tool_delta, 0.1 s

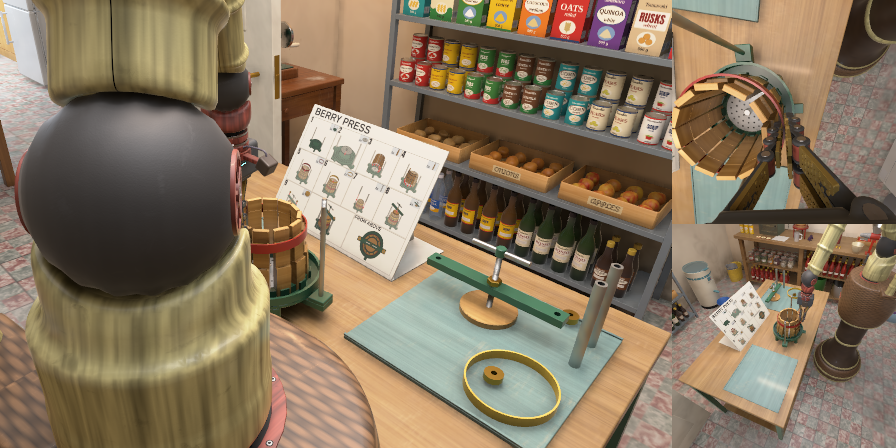R -156 501 843, 2 100 4, -52 4 -85, 2. Base. Camera 678, 2 48 88, 100 -4 0

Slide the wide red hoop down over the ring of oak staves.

R500500505501500500498 B500500500
